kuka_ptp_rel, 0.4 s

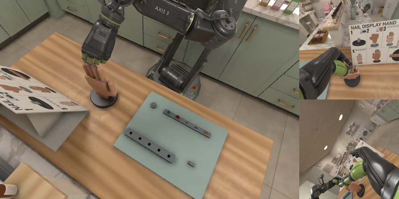R joints 21 35 20 108 -90 51 -121, 521 -300 341, 32 93 17, 94 -33 5, 96, tips 15 -12 123, 21 106 124, 4 106 125, -13 107 122, -28 104 102. L joints 84 20 -64 76 45 -82 90, 667 60 228, 22 -42 -88, -86 -51 2, 0, tips 15 -42 124, 17 -52 125, 7 -44 64, -10 -41 57, -21 -41 52. Torso joints 439. Base. Camera 806 459 643, -36 -33 -87, -69 72 1

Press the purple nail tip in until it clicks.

R: PTP_REL {A1 0.20, A2 -0.04, A3 -0.21, A4 -0.28, A5 -0.06, A6 -0.02, A7 -0.11}
L: PTP_REL {A1 -0.94, A2 -0.12, A3 -0.26, A4 -0.52, A5 -0.63, A6 1.05, A7 -0.01}
L: GRIP(0.6)
L: SET_middle({middle_x 0.0, middle_y -1.0, middle_z -0.5})
L: SET_ring({ring_x -0.6, ring_y -2.4, ring_z -1.4})
